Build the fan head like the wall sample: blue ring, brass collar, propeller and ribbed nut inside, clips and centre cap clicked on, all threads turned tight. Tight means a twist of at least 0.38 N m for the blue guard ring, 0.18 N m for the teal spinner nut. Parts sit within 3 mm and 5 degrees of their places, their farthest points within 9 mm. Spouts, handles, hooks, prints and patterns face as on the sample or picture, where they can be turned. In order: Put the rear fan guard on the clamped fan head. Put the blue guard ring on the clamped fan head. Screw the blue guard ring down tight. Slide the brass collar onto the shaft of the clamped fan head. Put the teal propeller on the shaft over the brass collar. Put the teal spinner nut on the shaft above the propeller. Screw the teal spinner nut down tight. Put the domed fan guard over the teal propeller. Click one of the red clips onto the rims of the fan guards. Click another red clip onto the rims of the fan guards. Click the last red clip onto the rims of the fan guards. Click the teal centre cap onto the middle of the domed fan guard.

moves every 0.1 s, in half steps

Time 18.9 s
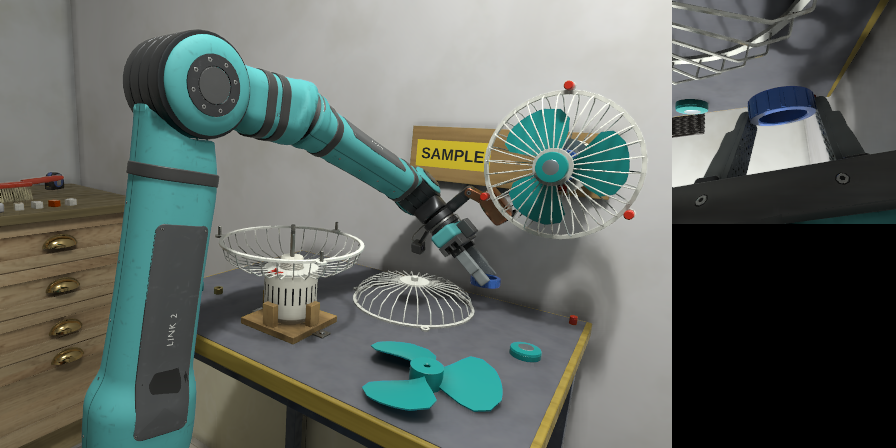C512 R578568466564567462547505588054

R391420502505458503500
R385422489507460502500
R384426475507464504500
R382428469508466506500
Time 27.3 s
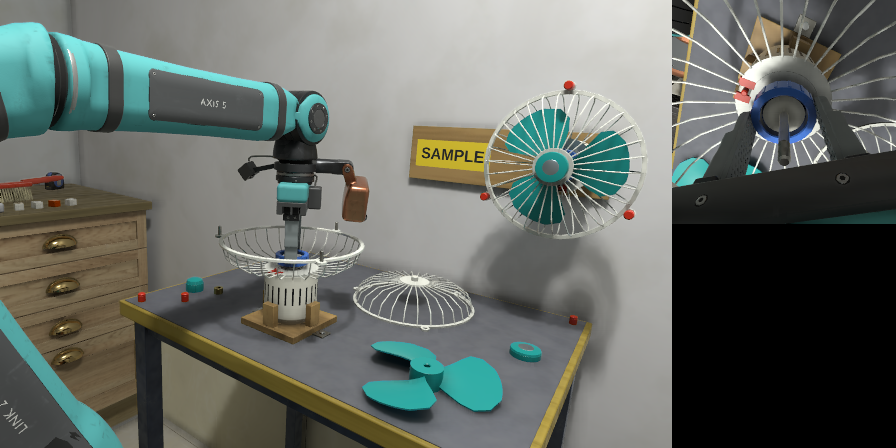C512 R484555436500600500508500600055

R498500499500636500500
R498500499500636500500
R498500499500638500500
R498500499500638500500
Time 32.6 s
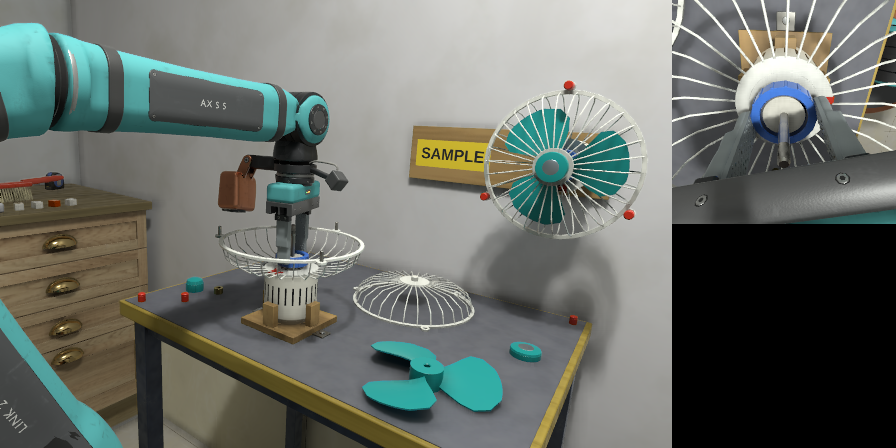C512 R484556436500600500456500410055

R499500498500642500500
R499500498500642500500
R499500498500642500500
R499500498500644500500
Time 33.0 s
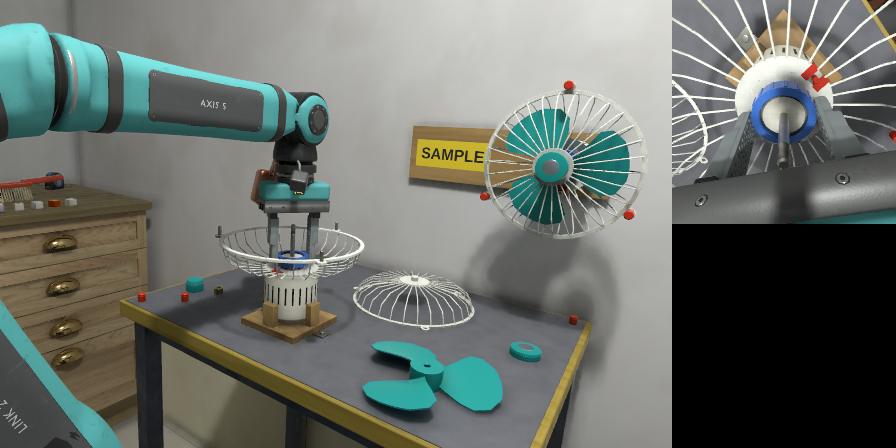C512 R484556436500600500404500471055

R499500498500644500500
R499500498500644500500
R499500498500644500500
R499500498500642500500
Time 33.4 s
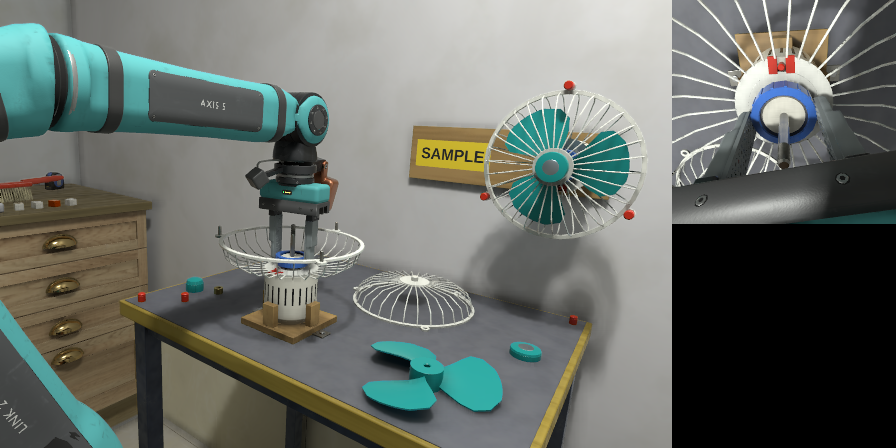C512 R484556436500600500414500552055

R498500499500642500500
R498500499500642500500
R498500499500642500500
R498500499500642500500
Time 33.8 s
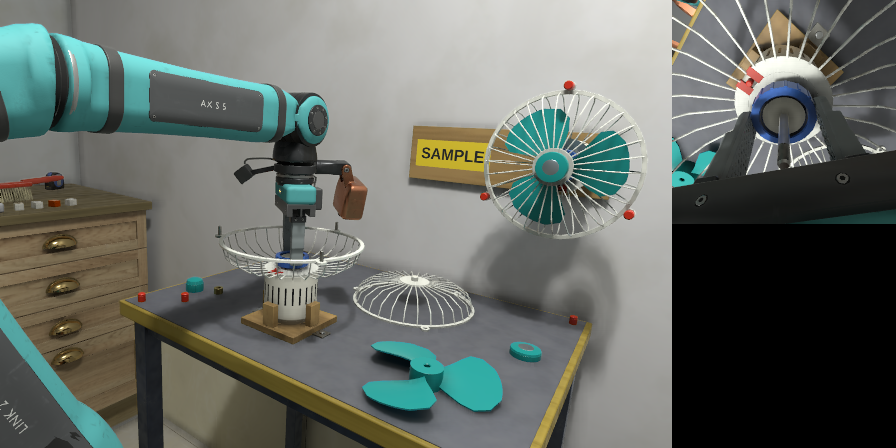C512 R484556436500600500480500598055

R498500499500642500500
R498500499500642500500
R498500499500642500500
R498500499500642500500
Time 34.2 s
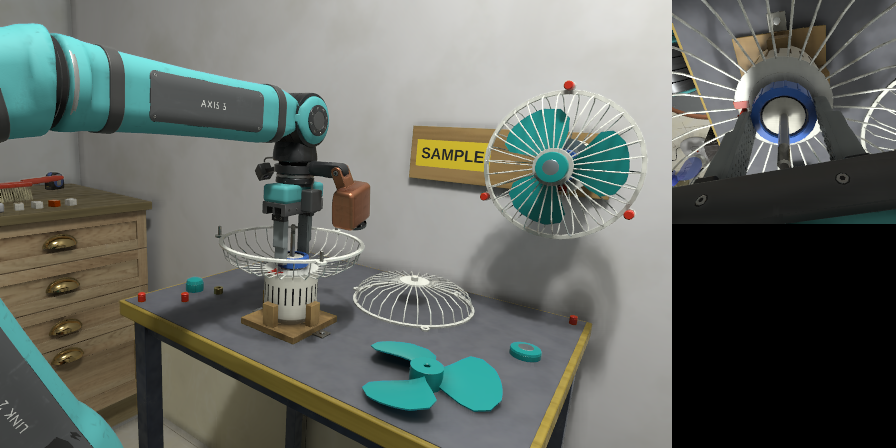C512 R484556436500600500558500581055

R498500499500642500500
R498500499500642500500
R498500499500642500500
R498500499500644500500
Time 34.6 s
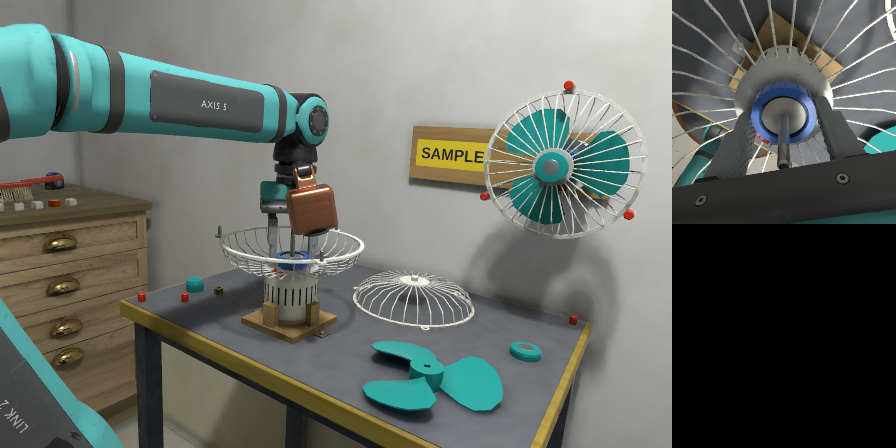C512 R484556436500600500599500513055

R498500499500636500500
R499500498500598500500
hold
hold
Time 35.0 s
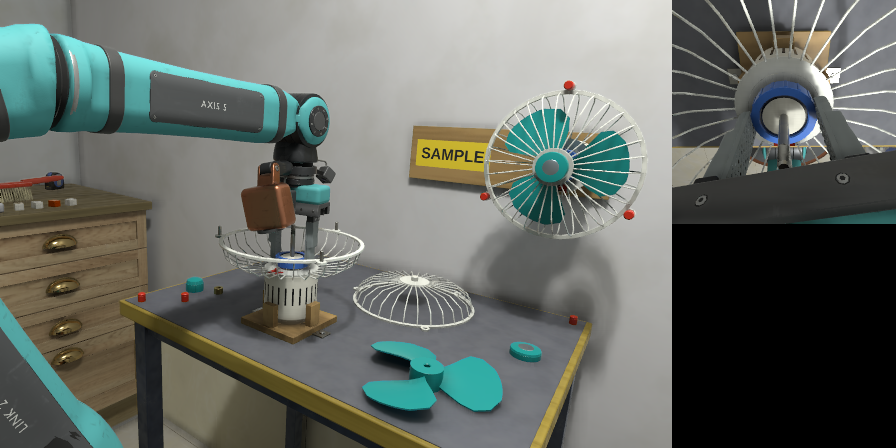C512 R484556436500600500592500461055

hold
hold
R498500499500494500512
R498500499500480500500
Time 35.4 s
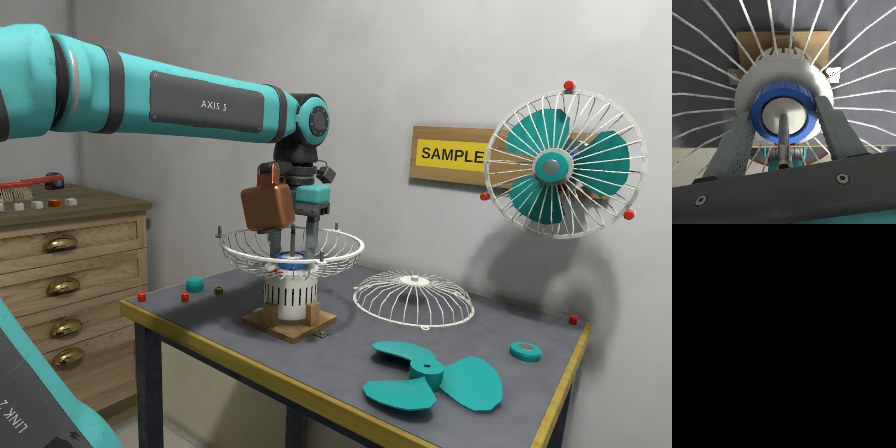C512 R484556436500600500592500462066

R498500499500442500500
R500498500500402500500
R500498500500374500500
R500498500500362500500
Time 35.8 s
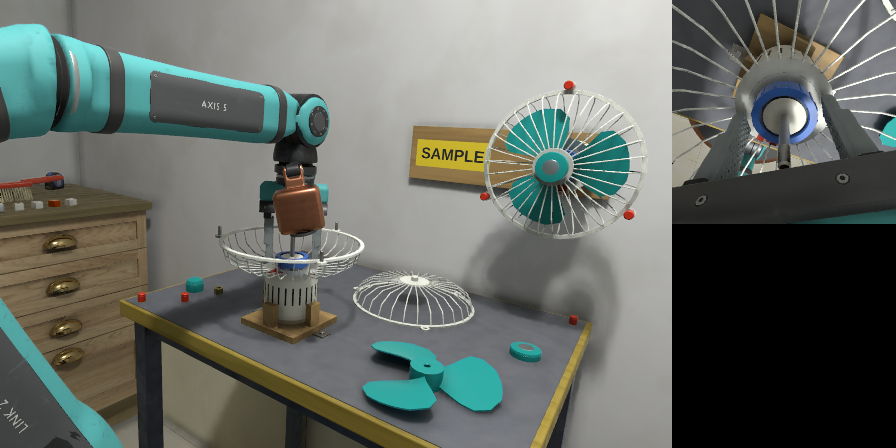C512 R484557436499600500599501515067

R500498500502358499500
R500498500502358499500
R499498498502358499500
R499498498499358498500
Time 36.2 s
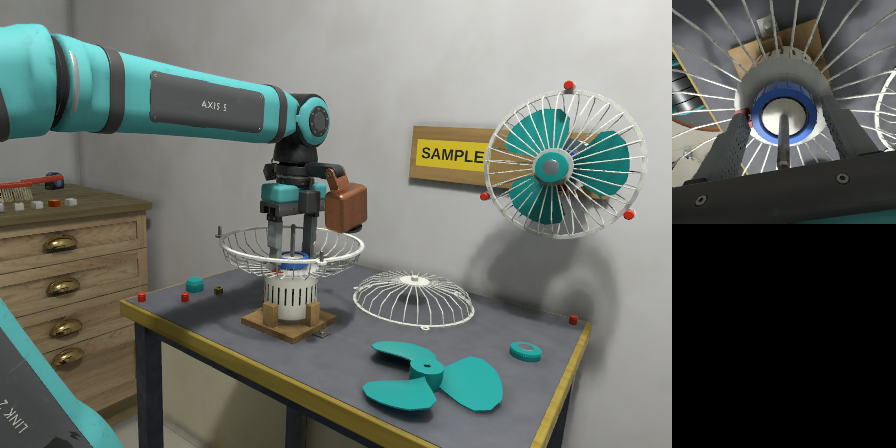C512 R484556436500600500556500583067

R499498498499358498500
R500498500500358500500
R500498500502358499500
R500500500502358499500
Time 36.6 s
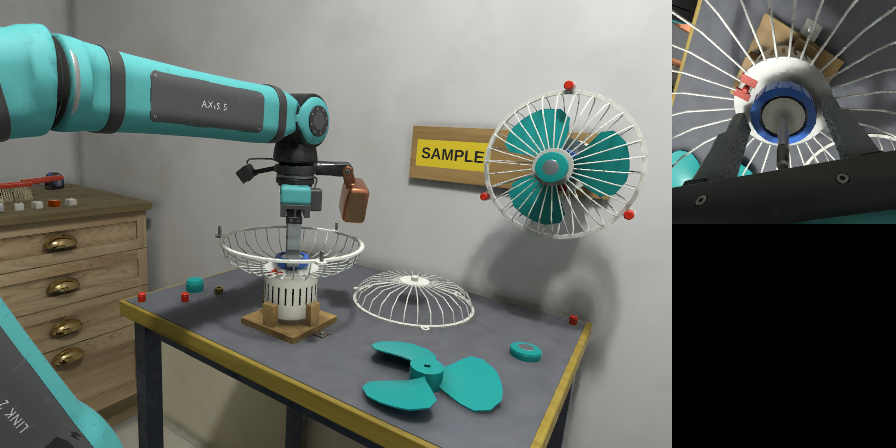C512 R484556436500600500477500597067

R499500498502358499500
R499500498500358500500
R499498498500358500500
R498498499500358500500
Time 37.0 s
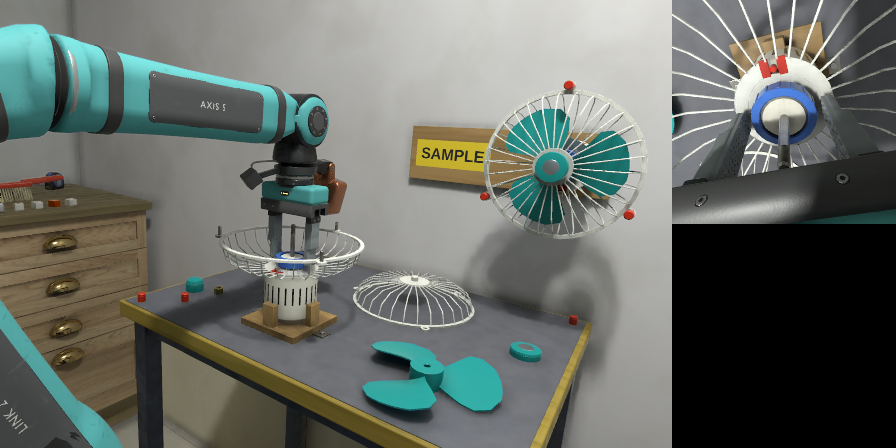C512 R484557436500600500418500558067

R498498501500358500500
R500498500500358500500
R500498500500358500500
R499498498501358502500
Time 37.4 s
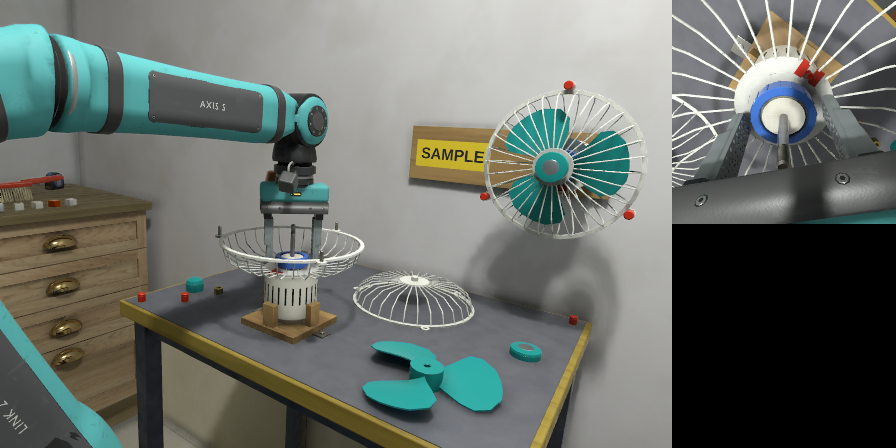C512 R484556436500600500405501469067

R499498498500358500500
R499500498500358500500
R500500500500358500500
R500500500498358501500
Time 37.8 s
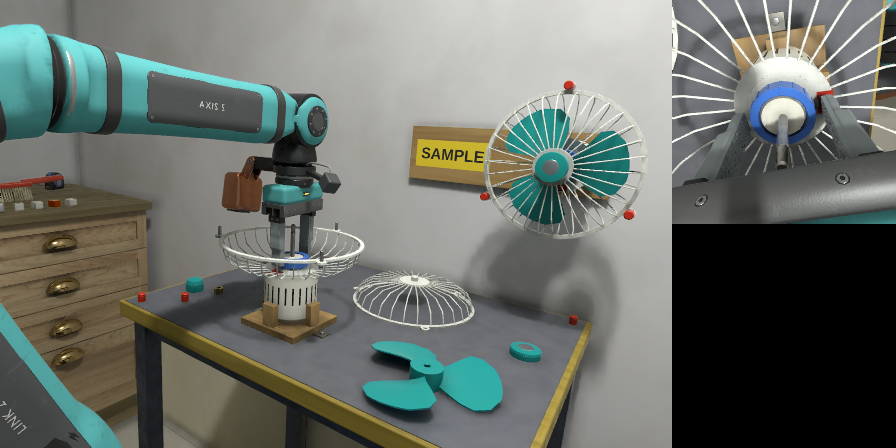C512 R484557436500600501458501409067

R500498500498358501500
R500498500500358500500
R499498498500358500500
R499498498500368500494
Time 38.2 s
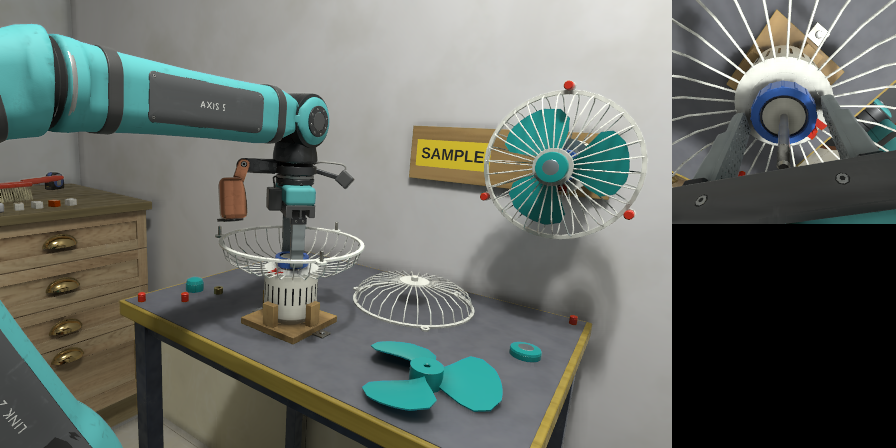C512 R484556436500600500538500408067

R499498498500410500500
R500498500500468500494
R500500500500540500500
R500500500500594500494
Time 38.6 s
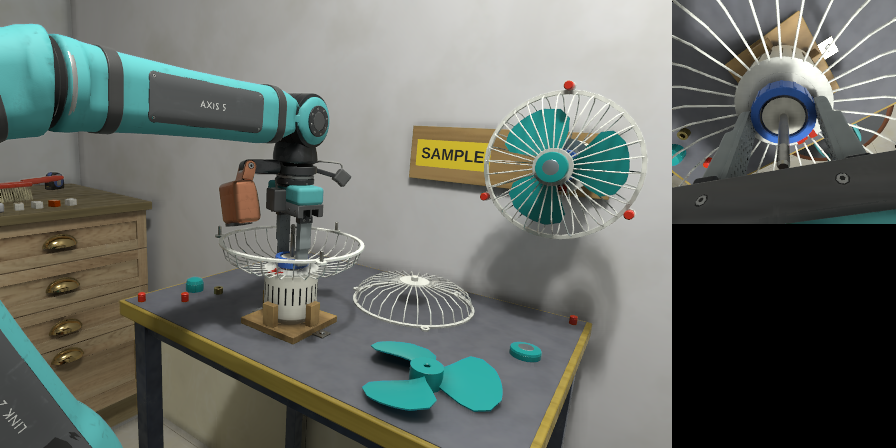C512 R484556436500600500551500414055

R500500500500628500500
R500500500500640500500
R500500500500642500500
R499500498500642500500
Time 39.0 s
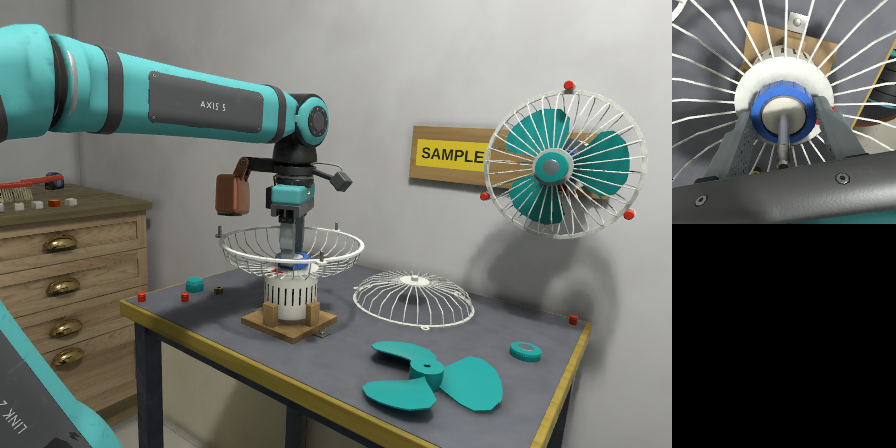C512 R484557436500600500475500403054

R499500498500642500500
R499500498500642500500
R499500498500642500500
R499500498500642500500
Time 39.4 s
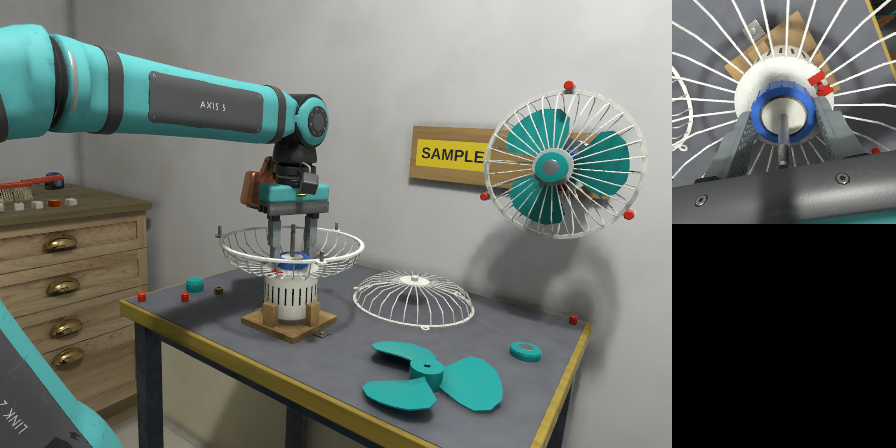C512 R484557436500600500412500453054

R499500498500642500500
R499500498500642500500
R499500498500642500500
R499500498500642500500
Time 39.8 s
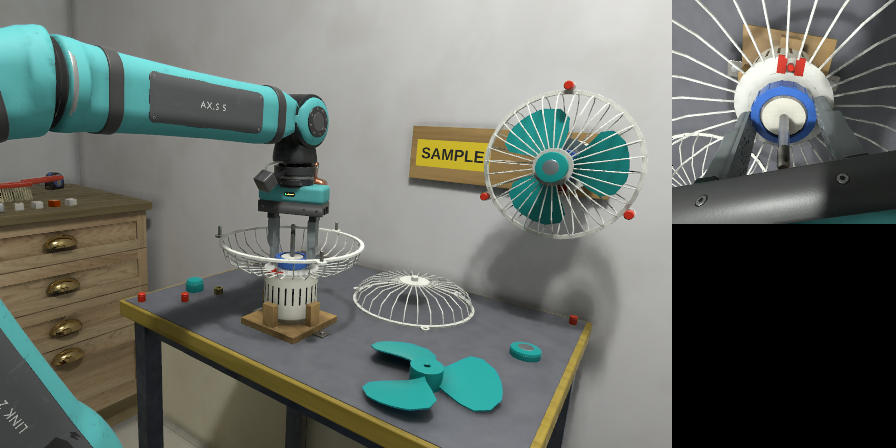C512 R484557436500600500406500533054

R499500498500644500500
R498500499500644500500
R498500499500642500500
R498500499500642500500
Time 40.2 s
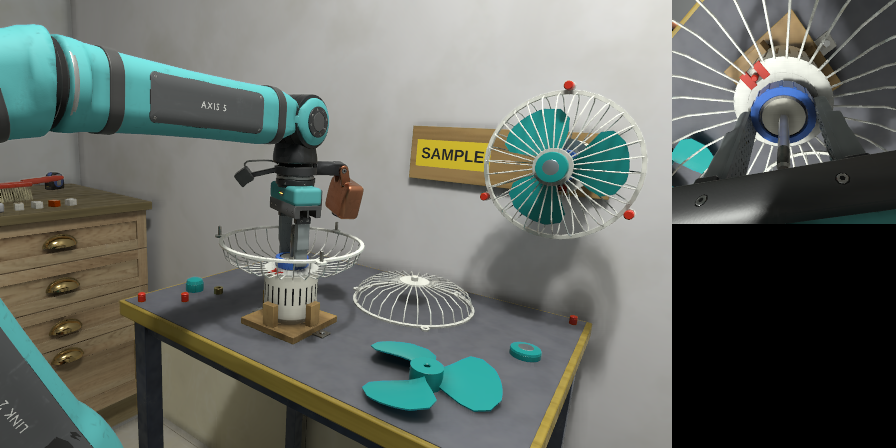C512 R484557436500600500461500592054

R498500499500642500500
R498500499500642500500
R498500499500642500500
R498500499500642500500
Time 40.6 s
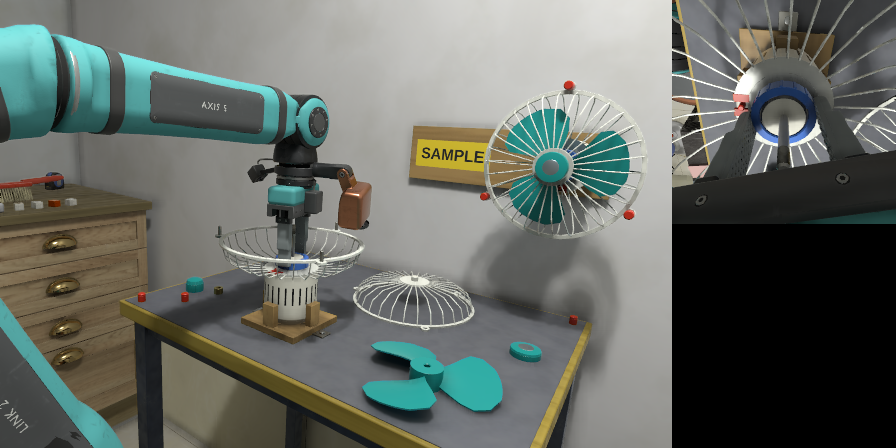C512 R484557436500600500541500591054

R498500499500642500500
R498500499500642500500
R498500499500642500500
R498500501500642500500
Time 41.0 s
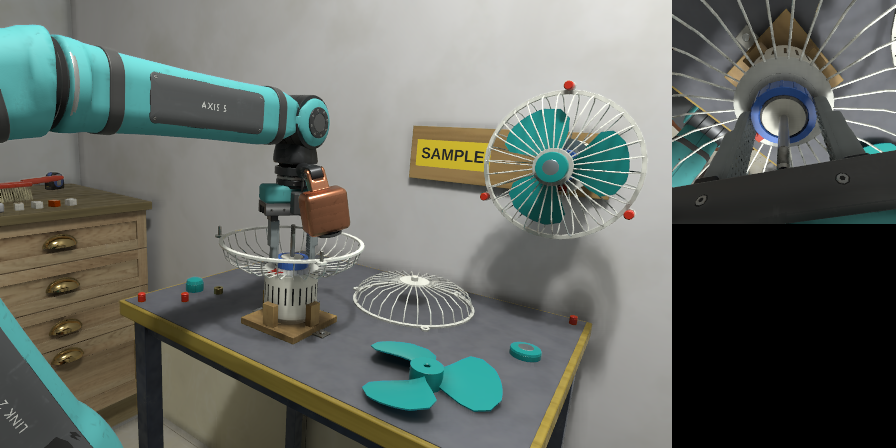C512 R484557436500600500595500532054

R498500501500642500500
R498500501500636500500
R498500501500598500500
hold
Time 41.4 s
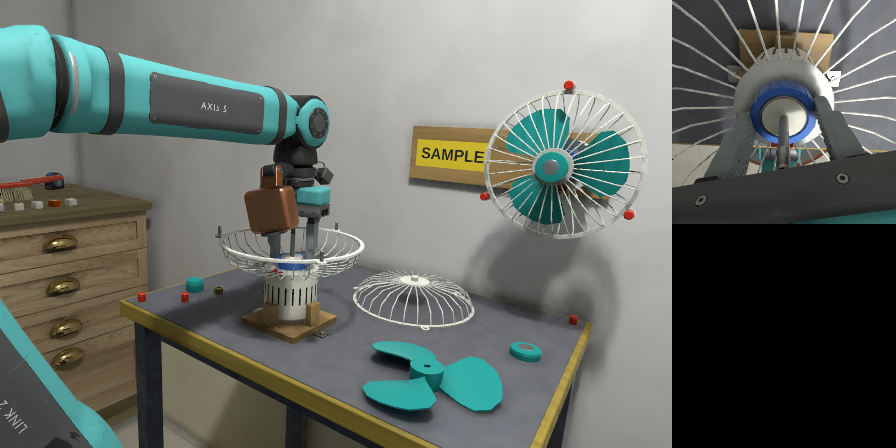C512 R484557436500600500593500463054

hold
hold
hold
R500500500500494500512
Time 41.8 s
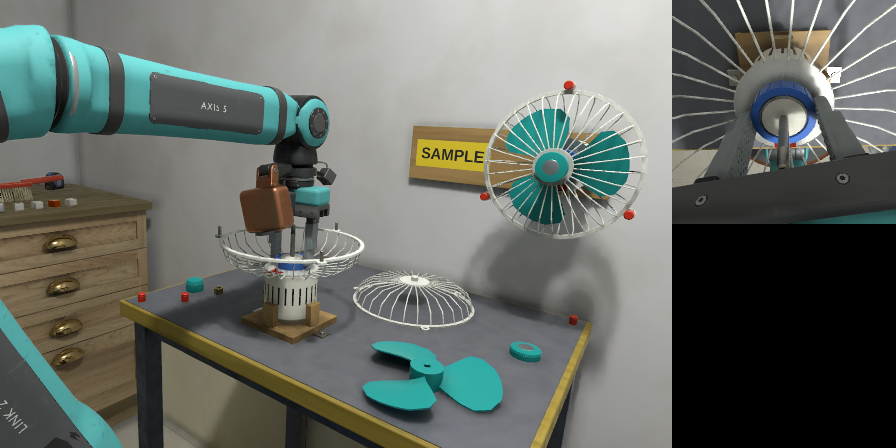C512 R484557436500600500591500460054

R500500500500480500500
R500500500499442498500
R499498498499402498500
R499498498500372500500
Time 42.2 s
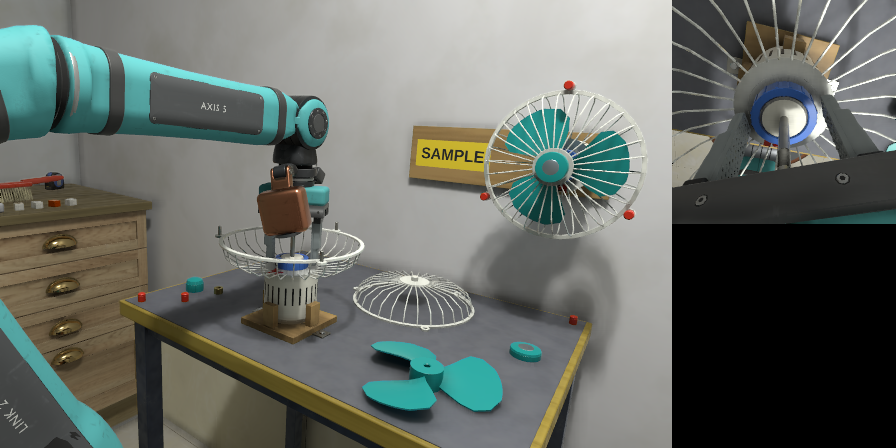C512 R484557436500600500600500494066

R498498499500360500500
R498498501500358500500
R498498501500358500500
R500498500500358500500
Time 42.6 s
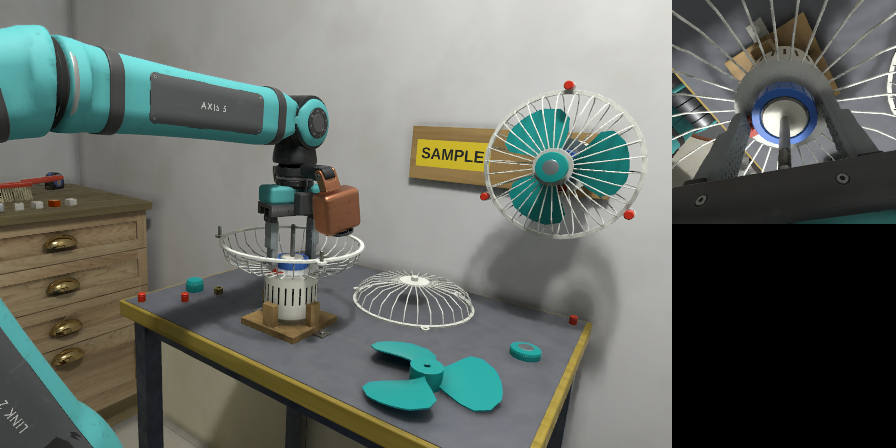C512 R484557436500600500579500562066

R499498498500358500500
R499498498502358499500
R499498498502358499500
R499500498502358499500
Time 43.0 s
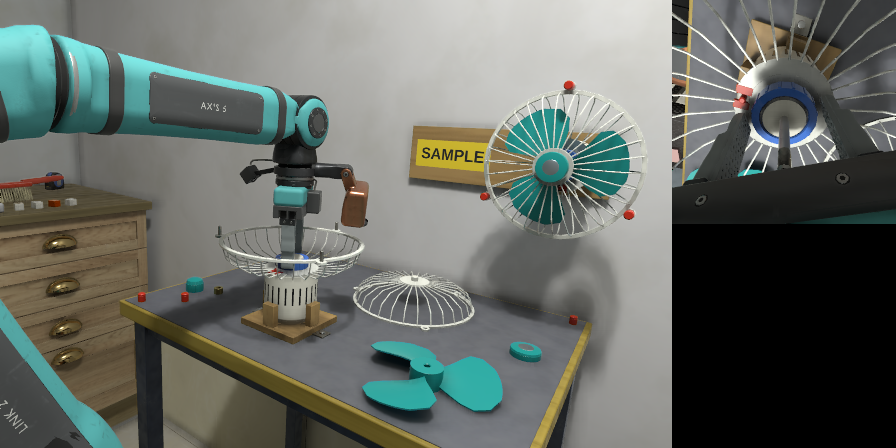C512 R484557436500600500498500600066

R500500500500358500500
R500498500500358500500
R500498500500358500500
R499498498502358499500
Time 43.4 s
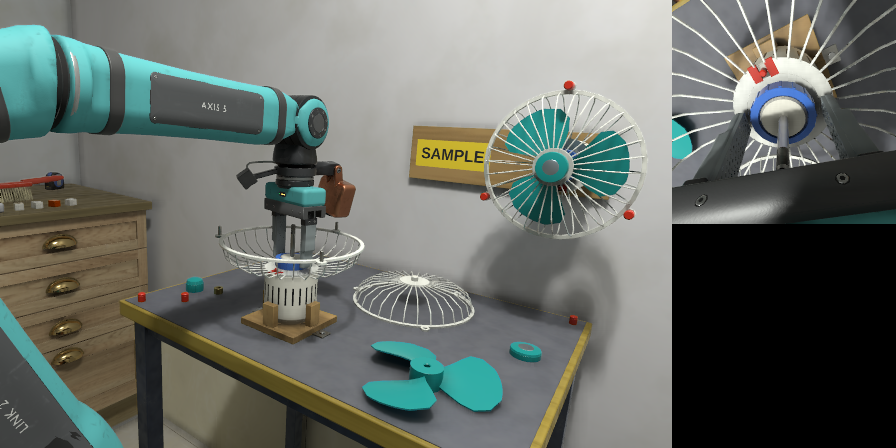C512 R484557436500600500425500566066

R499498498502358499500
R499498498500358500500
R500498500500358500500
R500500500500358500500
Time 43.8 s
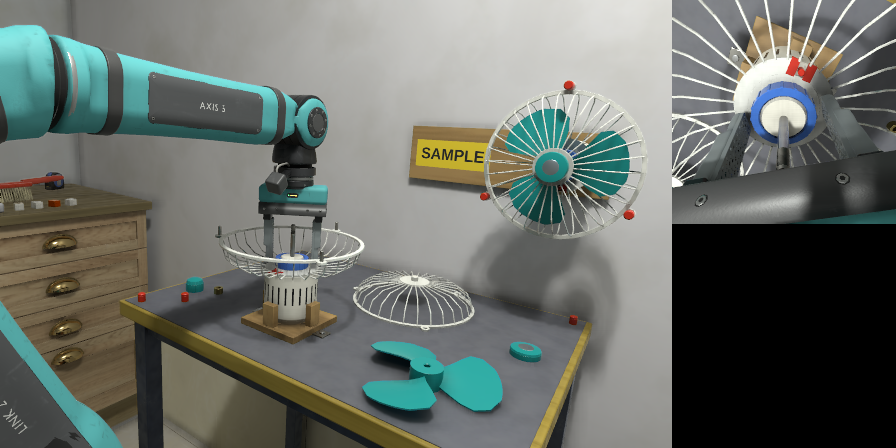C512 R484557436500600500401500490066

R500500500500358500500
R499500498500356500500
R499498498498356501500
R499498498498358501500
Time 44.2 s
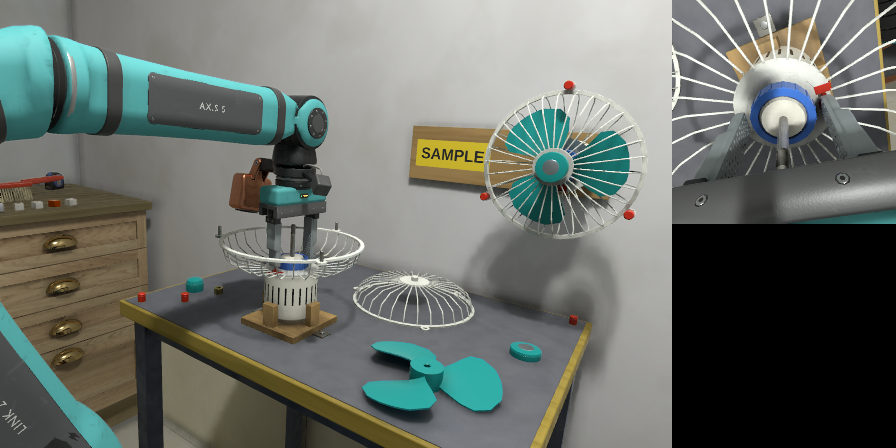C512 R484557436500600500441500419066

R500498500498358501500
R500498500500358500500
R498498501500358500500
R498498499500358500500
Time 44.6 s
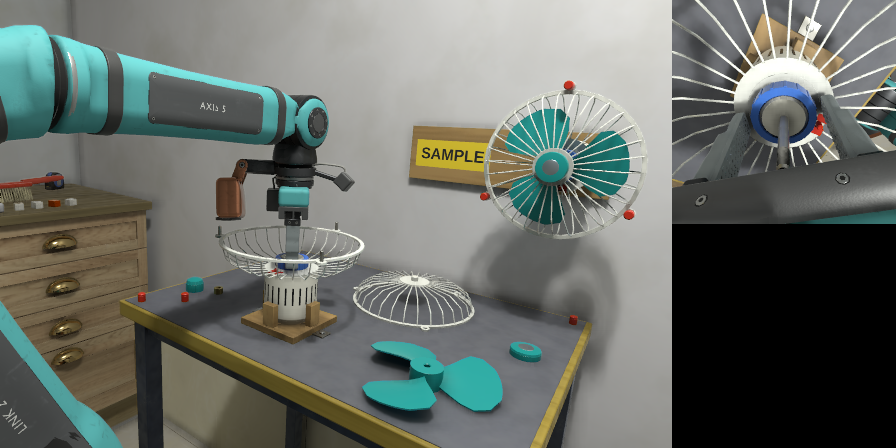C512 R484557436500600500509500400066

R499500498500366500494
R500500500498410501500
R500500500498468501494
R500498500500538500500
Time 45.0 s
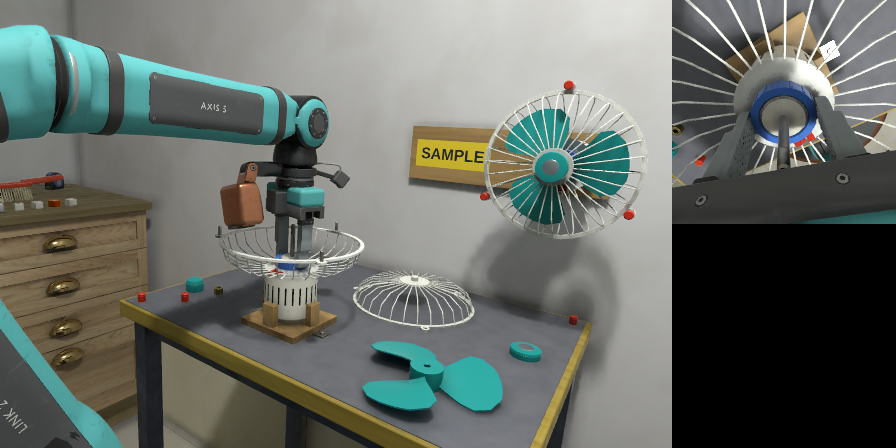C512 R484557436500600500561500421056

R500498500500592500494
R500498500500624500500
R500498500500636500500
R500498500500638500500
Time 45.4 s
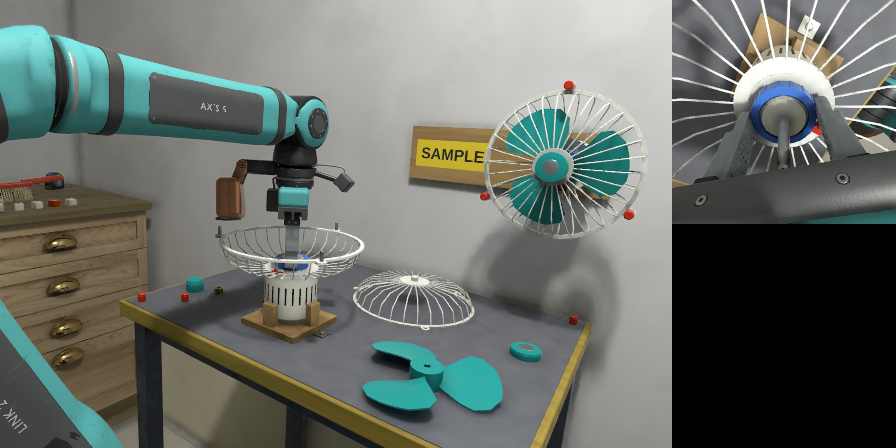C512 R484557436500600500507500400055

R499498498500638500500
R499498498500638500500
R499498498500638500500
R499498498500638500500
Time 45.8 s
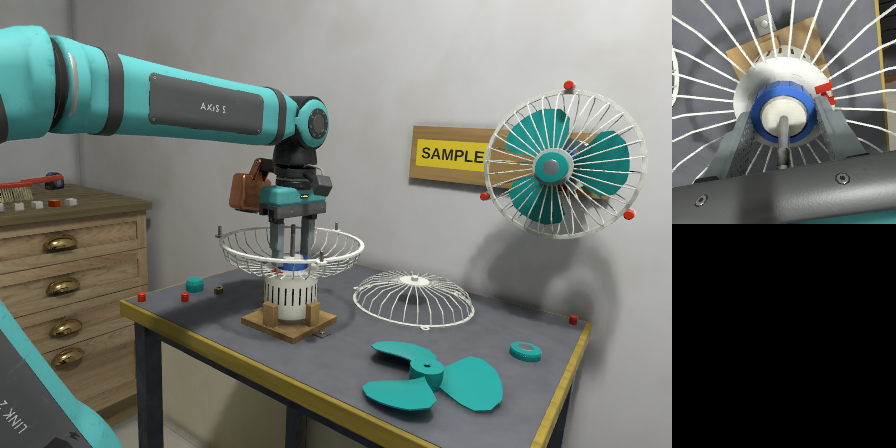C512 R484557436500600500426500432055

R499498498500638500500
R499498498500638500500
R499498498500638500500
R499498498500638500500
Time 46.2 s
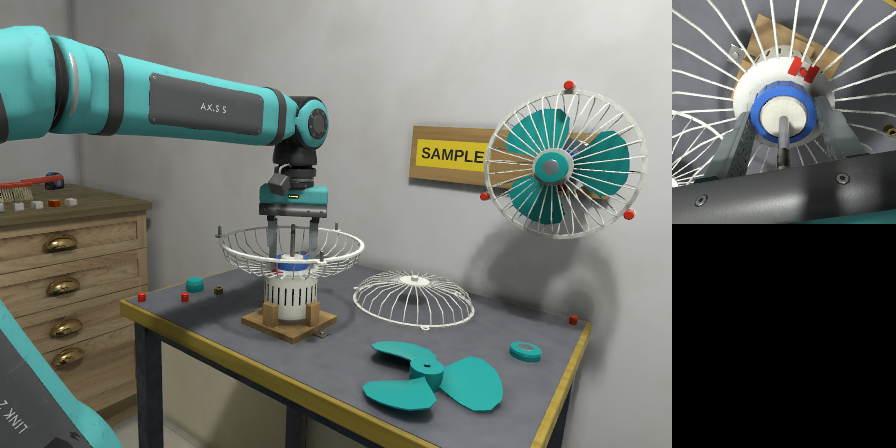C512 R484558436500600500400500506055

R499498498500638500500
R499498498500638500500
R498498499500638500500
R498498499500638500500
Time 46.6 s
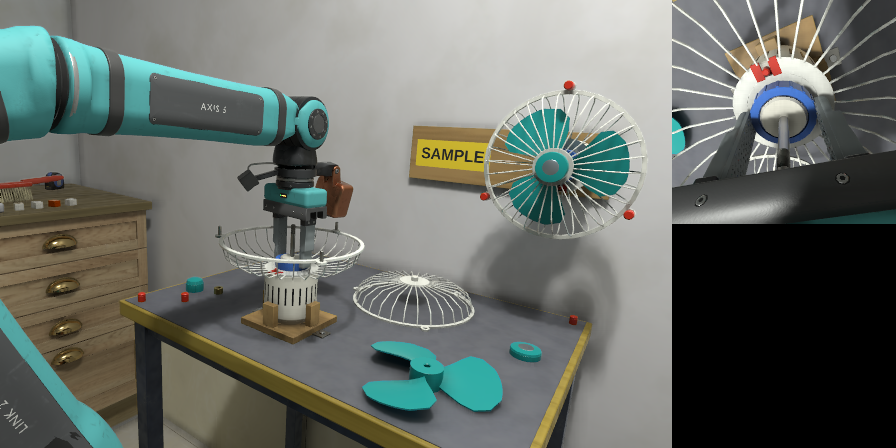C512 R484558436500600500435500576055

R498498499500638500500
R498498499500638500500
R498498499500638500500
R498498499500638500500
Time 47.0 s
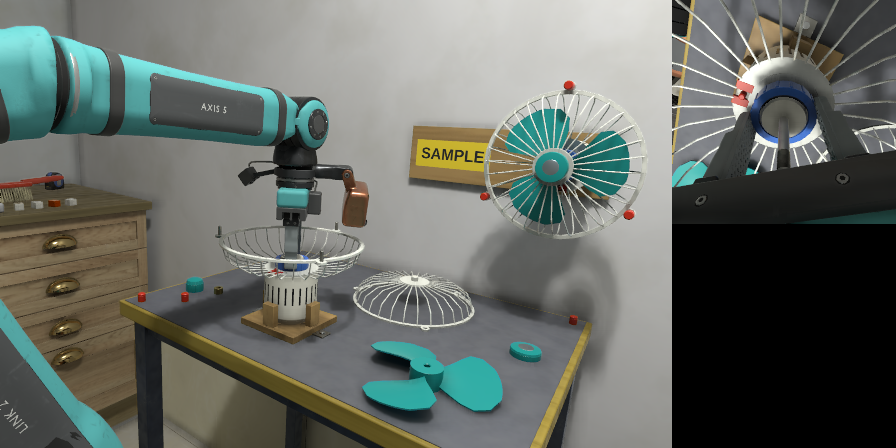C512 R484558436500600500509500600055

R498498499500638500500
R498498499500638500500
R498498499500638500500
R499498498500642500500
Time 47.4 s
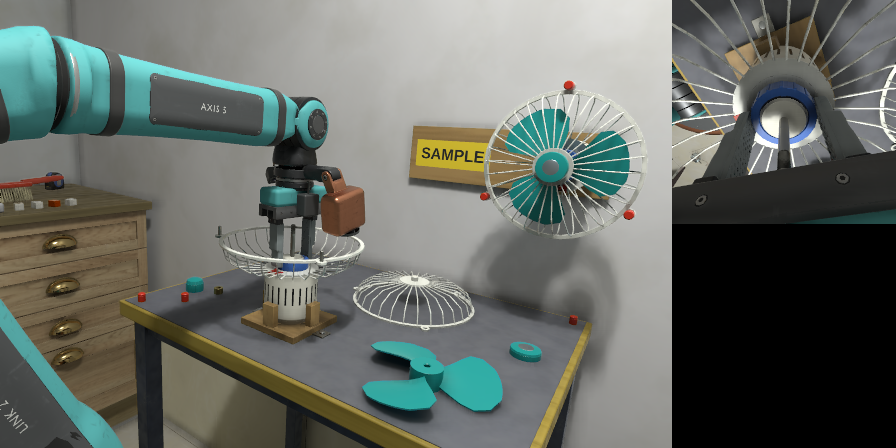C512 R484558436500600500575500566056

R498500499500638500500
R499500498500604500500
hold
hold
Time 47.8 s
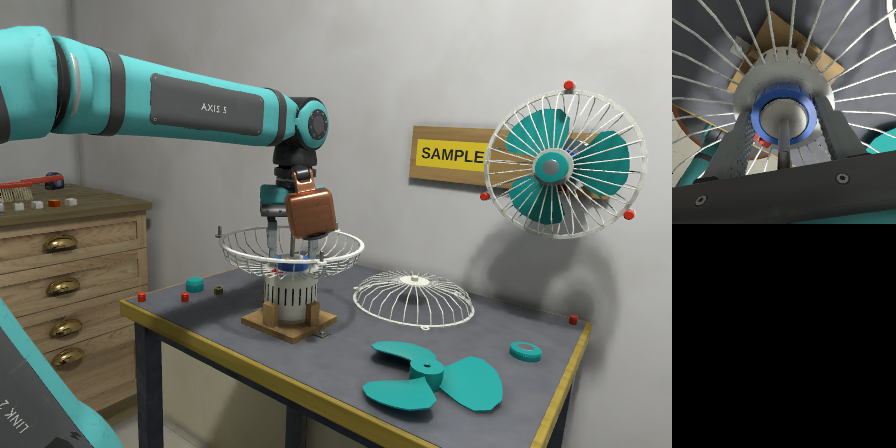C512 R484558436500600500598500521055

hold
hold
R499498498500508500511
hold
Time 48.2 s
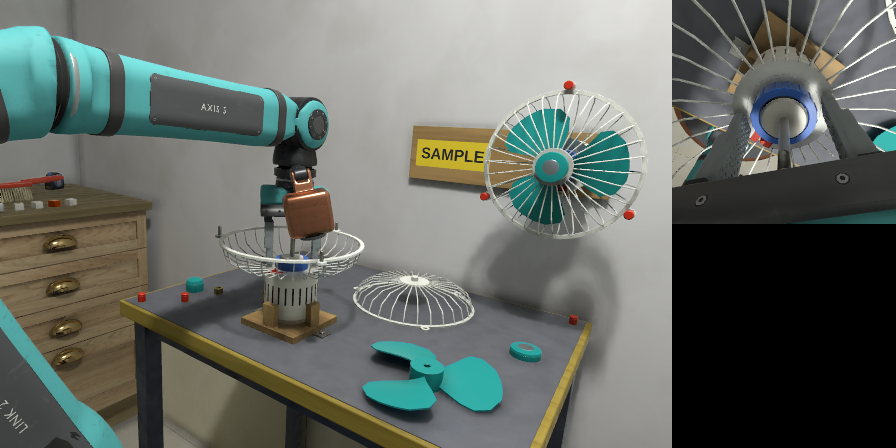C512 R484558436500600500598500518066

hold
hold
hold
R498486501
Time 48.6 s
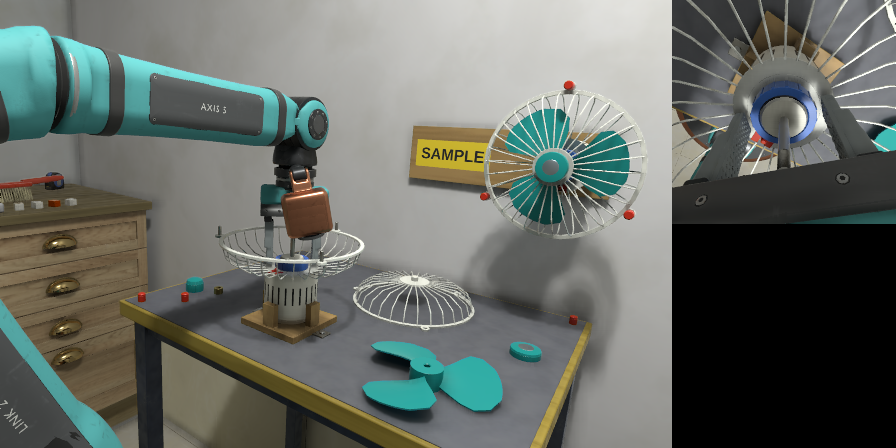C512 R484558436500600500599500516066

R498472501500498500500
R493448506498490499500
R487432514494478500500
R478432525491468498500
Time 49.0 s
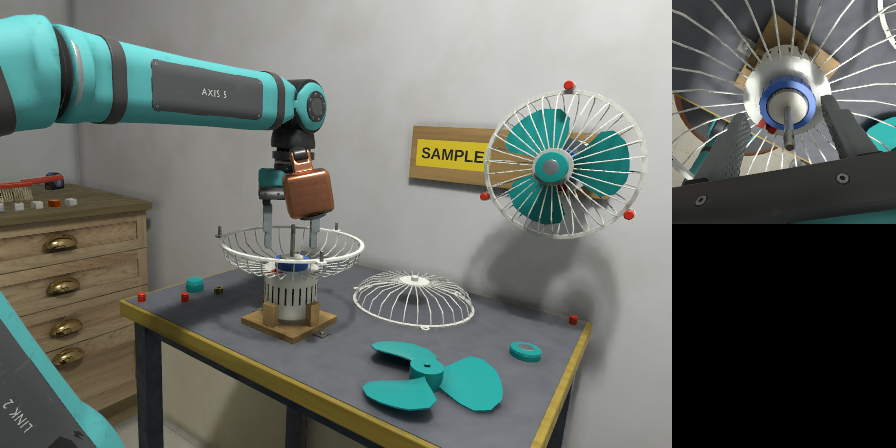C512 R483549437501600498597500523066

R469446533487460497500
R460462538486456495500
R455474539486454493500
R451482540488454493500
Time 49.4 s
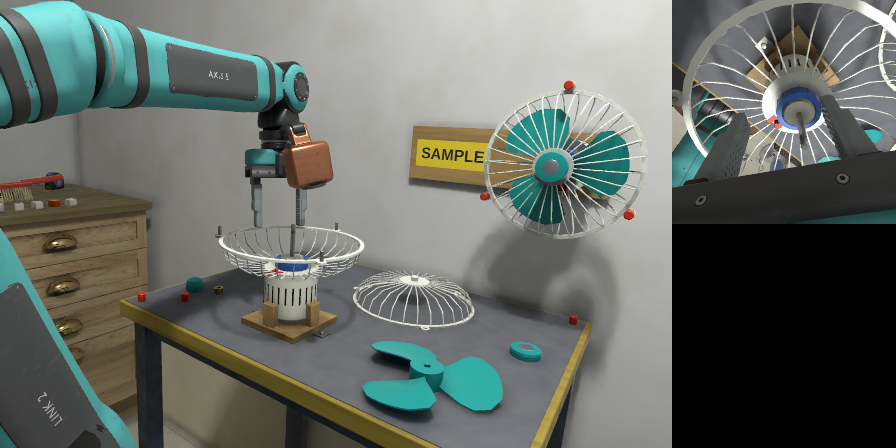C512 R476543444506599490588500547066

R448486539488454493500
R446490539488454493500
R446492539488454493468
R446496539489456490500
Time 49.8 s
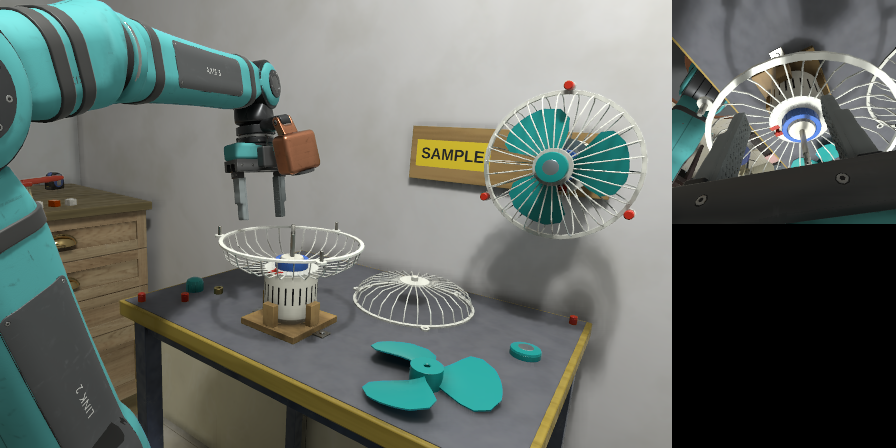C512 R468541450514598486573500569066

R446498537491456490500
R445502535491456490500
R446508531491454490500
R447516527493454488500
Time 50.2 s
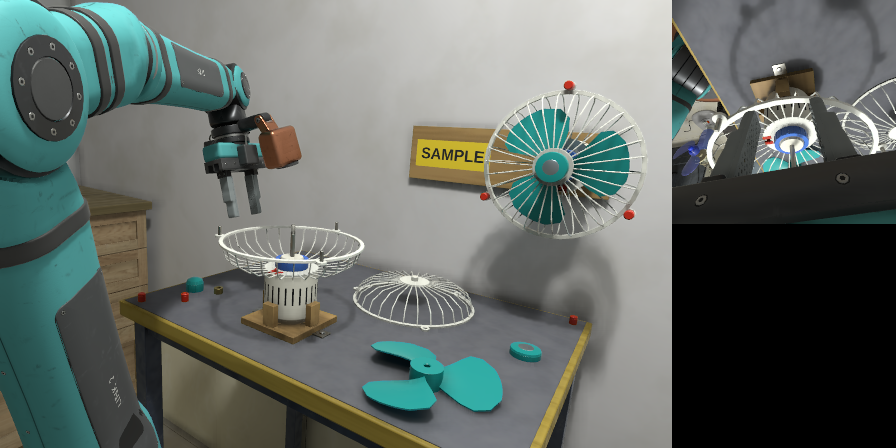C512 R459542456524596485553500585036

R448524522494454487500
R451534519494456487500
R453540517494456487500
R456546514496454486500
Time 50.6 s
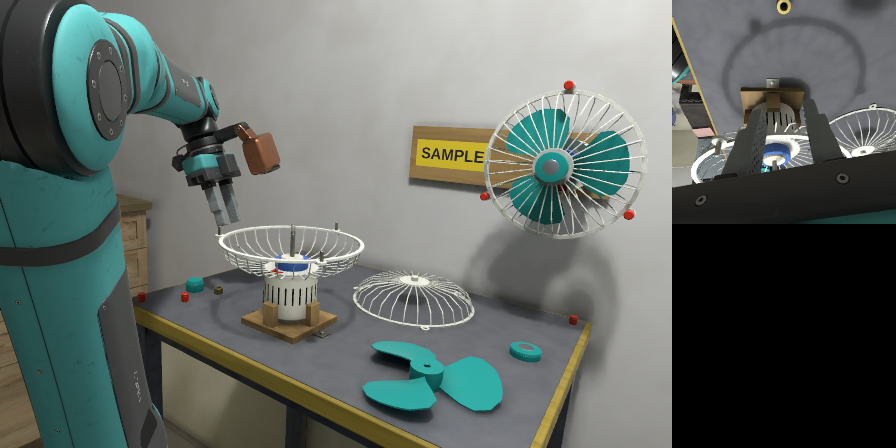C512 R452547459534593489532500595034

R458550513496454486500
R460554513499454488500
R462558512499454488500
R464560514501454487500
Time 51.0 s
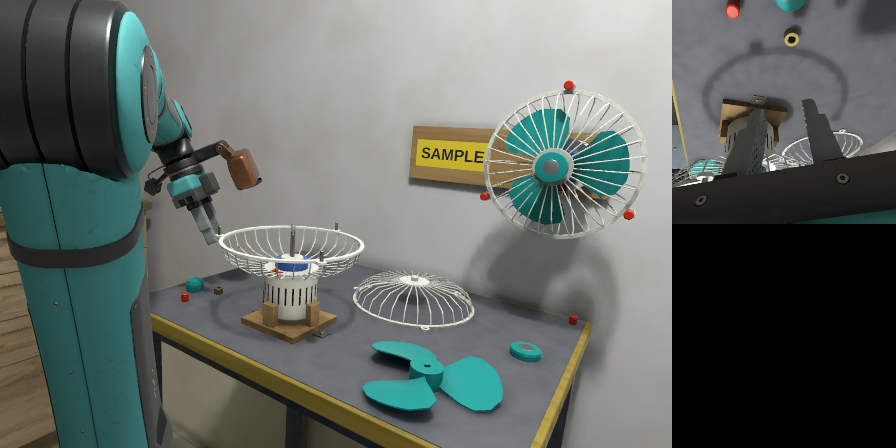C512 R444557462544590499502500600034

R468562513501454487500
R475568515503456487500
R483574515503458487500
R493566514504466491500
